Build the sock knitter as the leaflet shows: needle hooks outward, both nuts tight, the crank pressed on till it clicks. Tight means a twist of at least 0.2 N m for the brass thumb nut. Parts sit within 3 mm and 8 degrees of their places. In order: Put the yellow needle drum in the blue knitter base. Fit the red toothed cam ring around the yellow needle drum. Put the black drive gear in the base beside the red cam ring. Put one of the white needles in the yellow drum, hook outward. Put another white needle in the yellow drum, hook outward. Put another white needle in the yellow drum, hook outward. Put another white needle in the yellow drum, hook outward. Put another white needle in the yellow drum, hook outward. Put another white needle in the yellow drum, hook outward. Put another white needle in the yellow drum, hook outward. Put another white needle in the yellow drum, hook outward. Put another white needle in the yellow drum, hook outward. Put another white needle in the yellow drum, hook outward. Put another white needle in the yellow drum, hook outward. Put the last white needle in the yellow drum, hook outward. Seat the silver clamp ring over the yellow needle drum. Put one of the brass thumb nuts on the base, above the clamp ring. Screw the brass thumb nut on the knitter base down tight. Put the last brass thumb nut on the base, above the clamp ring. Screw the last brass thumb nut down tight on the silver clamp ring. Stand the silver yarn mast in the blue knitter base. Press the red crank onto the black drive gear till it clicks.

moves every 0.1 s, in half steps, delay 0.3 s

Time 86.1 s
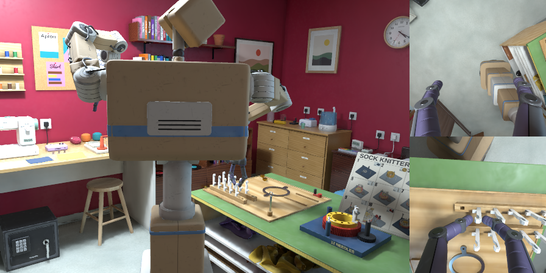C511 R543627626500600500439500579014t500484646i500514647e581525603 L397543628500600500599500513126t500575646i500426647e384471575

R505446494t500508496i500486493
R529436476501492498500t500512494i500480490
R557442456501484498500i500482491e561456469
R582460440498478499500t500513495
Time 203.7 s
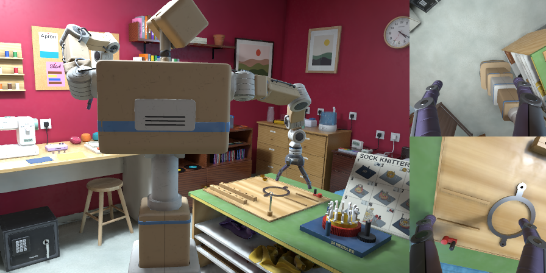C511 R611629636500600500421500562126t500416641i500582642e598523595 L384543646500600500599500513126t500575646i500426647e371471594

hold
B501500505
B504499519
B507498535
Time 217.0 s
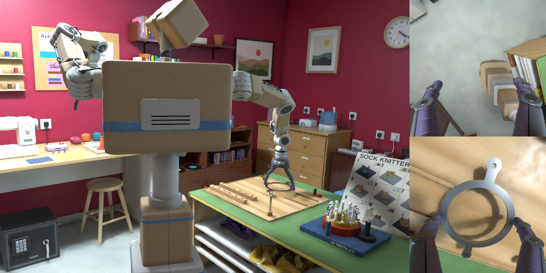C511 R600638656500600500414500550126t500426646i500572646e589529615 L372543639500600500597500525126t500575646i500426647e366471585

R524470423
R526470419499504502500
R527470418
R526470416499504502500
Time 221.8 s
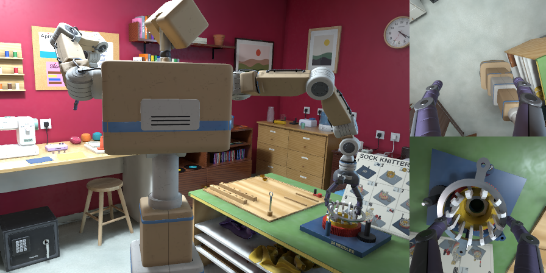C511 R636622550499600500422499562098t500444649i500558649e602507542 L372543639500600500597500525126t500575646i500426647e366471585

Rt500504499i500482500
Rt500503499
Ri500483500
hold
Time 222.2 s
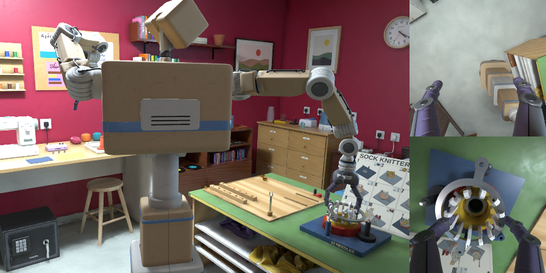C511 R636622550499600501422499562088t500451648i500555648e602507542 L372543639500600500597500525126t500575646i500426647e366471585

hold
Ri500484500
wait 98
R504496493t500498500i500486500
R509496489t500488501i500498502
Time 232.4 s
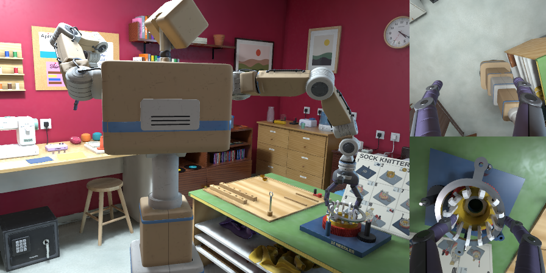C511 R636622550499600501422499562085t500453647i500554647e602507542 L372543639500600500597500525126t500575646i500426647e366471585

R511496486t500478500i500515500e497508491
R510498488t500472496i500521497
R505498492t500481496i500519496
R503496495t500489497
R503496495t500497499i500504498
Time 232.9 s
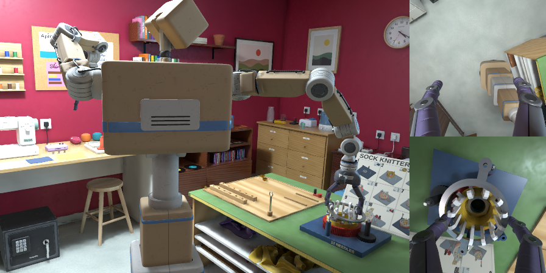C511 R638622549499600500422499562112t500437648i500565648e602508541 L372543639500600500597500525126t500575646i500426647e366471585

R502498494t500498499i500499500
R502498494
R504498493
R504500493e499512494
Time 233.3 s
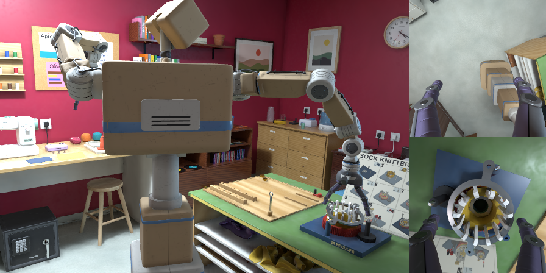C511 R639622548499600500422499562126t500422644i500579644e602508541 L372543639500600500597500525126t500575646i500426647e366471585

R503500495e498516489
R504498493
R504498493
R504500493
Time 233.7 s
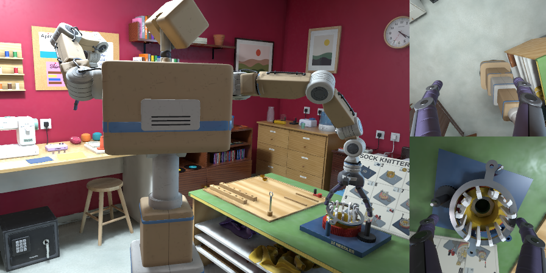C511 R640622547499600500422499562126t500421643i500579644e602510540 L372543639500600500597500525126t500575646i500426647e366471585

R504500493i500496502
R504500493i500494503
Re497512493
Ri500491504
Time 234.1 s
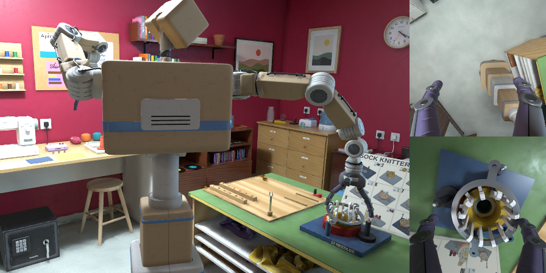C511 R641622546499600500422499562126t500421643i500582642e602511540 L372543639500600500597500525126t500575646i500426647e366471585

R501502496504500501500i500489505
R502504494508500503500i500488505
R502504494509502504500i500487506
R502504494508502505500i500486506
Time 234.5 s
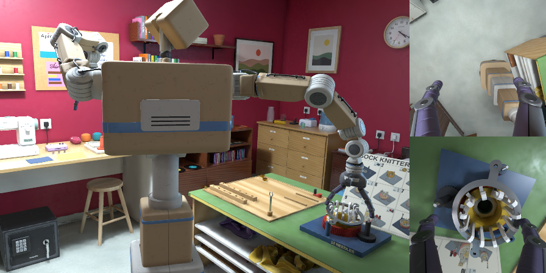C511 R641623546498600502422498562126t500421643i500583642e601514539 L372543639500600500597500525126t500575646i500426647e366471585

R502506494508502505500i500486506e499526502
R501506496508502503500i500485506
R501504496506502502500i500484507
R502502494i500483507
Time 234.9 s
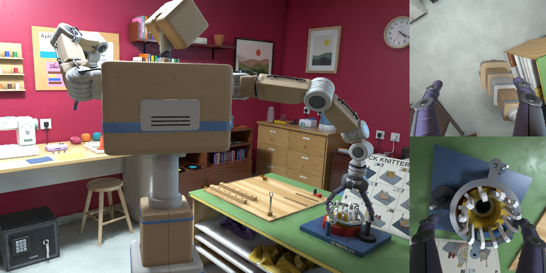C511 R641624546494599509422489562126t500421643i500583642e601518539 L372543639500600500597500525126t500575646i500426647e366471585

R502500494500500500500
Ri500482507
Ri500482507
Ri500481506
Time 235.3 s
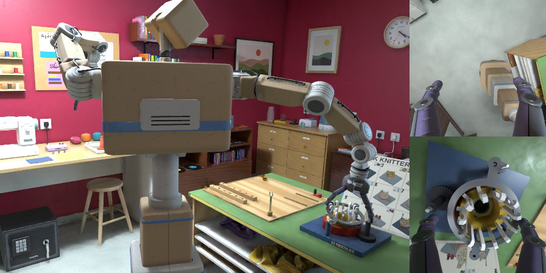C511 R641625546492599512423486562126t500421643i500582643e601520539 L372543639500600500597500525126t500575646i500426647e366471585

R501500496t500496498i500486504
R498498496
R497494498i500488504
R494494498501500498500i500489504e493500486
R493496496505496496500i500491503e494502480
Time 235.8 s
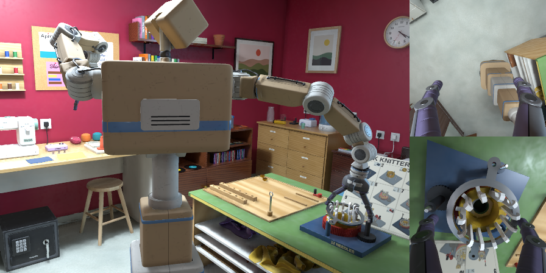C511 R640625546492599512423486562126t500418642i500580643e601519539 L372543639500600500597500525126t500575646i500426647e366471585

R493498496508494495500i500493502
R492500495508494495500i500496502
R492502497507494497500i500507498
R497504498507494497500i500511496
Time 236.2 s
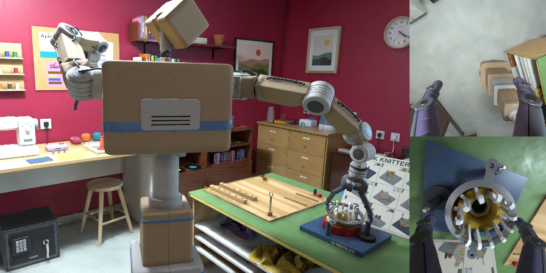C511 R639624546493599515421485560126t500417641i500572646e599519536 L372543638500600500597500525126t500575646i500426647e366471585

R498506499507496497500i500510496
R498506499507496497500
R498504499
R497500498
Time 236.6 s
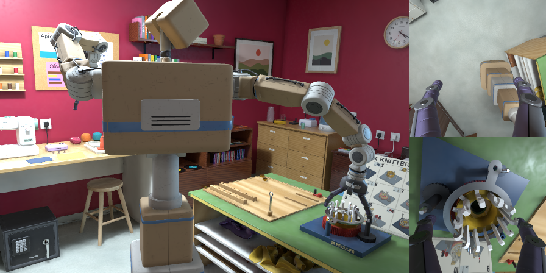C511 R639626546495598520419484556126t500417641i500580643e598520533 L372543639500600500597500525126t500575646i500426647e366471585

hold
hold
hold
hold
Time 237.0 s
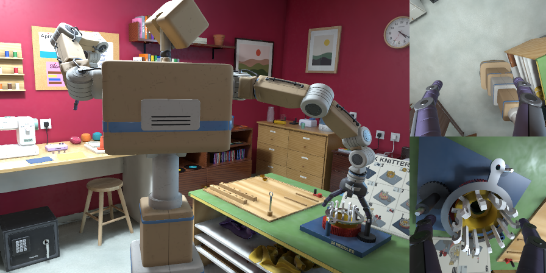C511 R638627547495598521418484555126t500417641i500582642e597521533 L372543638500600500597500525126t500575646i500426647e366471585

hold
R498498499
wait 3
R498500499497500498500
R499500502491500496500
R498502503485500497500
R495504504482500495500
R495504504482500495500
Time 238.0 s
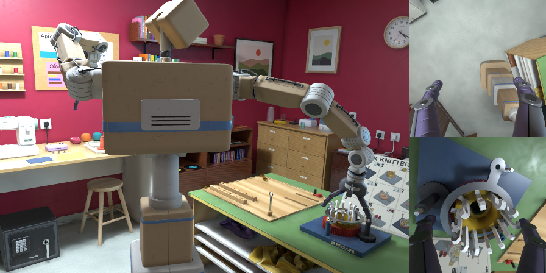C511 R639627547496598518418487555126t500417641i500582642e598520533 L372543638500600500597500525126t500575646i500426647e366471585

R497502505483502496500
R499502502488502497500
R498500499489500498500
hold
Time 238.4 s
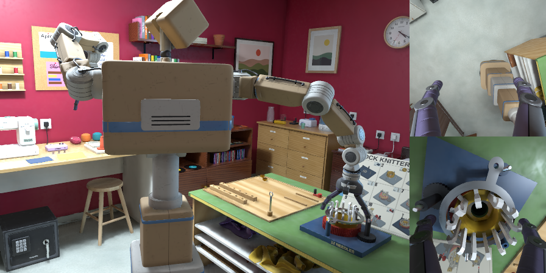C511 R638629548499600505418496557126t500417641i500582642e599519536 L372543639500600500597500525126t500575646i500426647e366471585

R498498499
hold
hold
Rt500509505i500494503
